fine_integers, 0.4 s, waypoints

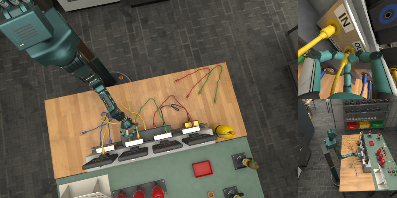R 564 -80 158, 78 -47 -41, -25 -84 49, 13, tips 0 -18 136, 8 5 133, -14 8 135. Base. Camera 571 113 1482, -11 9 -99, 62 78 0
56447,-7951,15790,22405,192,12401,1268,0,-1761,13610,846,488,13254,-1433,827,13512,0,0,0

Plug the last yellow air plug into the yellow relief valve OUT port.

57198,-8292,15790,22369,182,12429,43,-100,-162,12308,298,140,13033,319,-674,11616,46,0,6
